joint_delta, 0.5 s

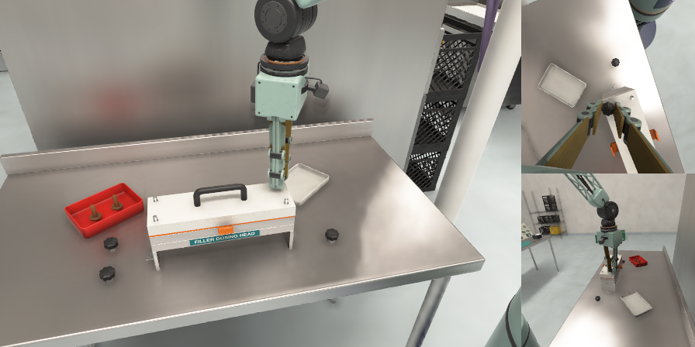R joints 46 23 118 0 39 163, 468 -446 1012, 0 0 -100, 48 88 0, 30. Torso joints 80. Base. Camera 674 234 1505, -19 -80 -57, -97 23 1

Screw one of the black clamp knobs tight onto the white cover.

R500500500500500031515 B500500500
